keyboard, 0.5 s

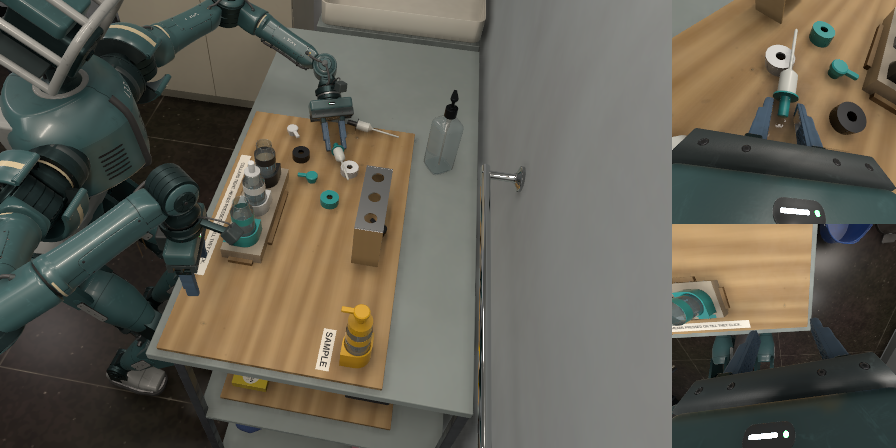R -219 798 538, 0 100 0, -1 0 -100, 70. L 32 977 1061, 16 61 -78, -98 0 -20, 30. Base. Camera 1004, 3 78 63, 100 -3 0

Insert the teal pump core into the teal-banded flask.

L> f2 s2 x30
